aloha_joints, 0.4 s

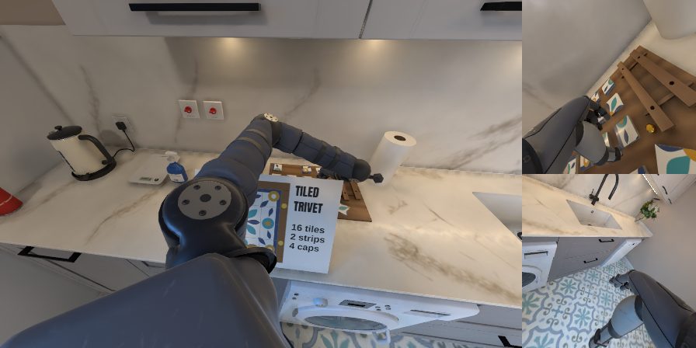R joints 13 62 27 121 68 -103 16, 425 -439 277, 0 0 -100, 100 0 0, 96, tips 15 -12 123, 21 106 124, 4 106 125, -13 107 122, -28 104 102. L joints 82 54 -104 90 51 -89 103, 543 425 48, -19 10 -98, -45 -89 0, 35, tips 15 -12 125, 15 -81 125, 6 -43 74, -10 -40 66, -22 -39 59. Torso joints 826. Base. Head 66 43. Camera 84 75 602, 30 67 -68, 91 -41 0
[1.432, 0.941, -1.817, 1.570, 0.890, -1.561, 1.799, 0.36, 0.015, -0.012, 0.125, 0.015, -0.081, 0.125, 0.006, -0.043, 0.074, -0.010, -0.040, 0.066, -0.022, -0.039, 0.059, 0.219, 1.081, 0.473, 2.113, 1.185, -1.791, 0.282, 1.00, 0.015, -0.012, 0.123, 0.021, 0.106, 0.124, 0.004, 0.106, 0.125, -0.013, 0.107, 0.122, -0.028, 0.104, 0.102, 0.826, 0.000, 0.000, 0.000, 1.150, 0.752]

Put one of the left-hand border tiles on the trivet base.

[1.419, 0.911, -1.814, 1.543, 0.881, -1.543, 1.794, 0.36, 0.015, -0.012, 0.125, 0.015, -0.080, 0.125, 0.006, -0.043, 0.074, -0.010, -0.040, 0.065, -0.021, -0.040, 0.059, 0.220, 1.082, 0.472, 2.111, 1.185, -1.790, 0.281, 1.00, 0.015, -0.012, 0.123, 0.021, 0.106, 0.124, 0.004, 0.106, 0.125, -0.013, 0.107, 0.122, -0.028, 0.104, 0.102, 0.826, 0.000, 0.000, 0.000, 1.150, 0.752]
